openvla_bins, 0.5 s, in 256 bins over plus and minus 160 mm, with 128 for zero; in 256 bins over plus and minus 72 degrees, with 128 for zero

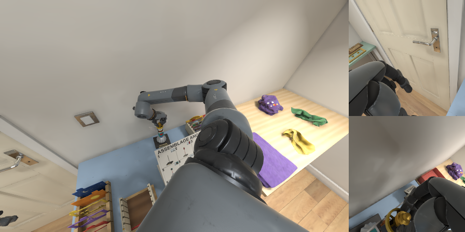R -99 52 776, 0 72 69, 69 -50 52, 19, tips 16 29 123, 25 66 125, 6 62 124, -13 41 58. L -527 313 354, 6 49 87, 100 2 -7, 26, tips 17 -17 123, 26 -75 125, 6 -43 75, -13 -40 66. Base. Head -55 45. Camera 803, 0 -71 -70

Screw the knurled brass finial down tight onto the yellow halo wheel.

128 128 128 128 131 131 10 127 121 130 129 131 129 128 130 130 128 129 127 128 128 128 128 128 128 68 128 128 128 128 128 128 128 128 128 128 128 128 128 128 128 128 128
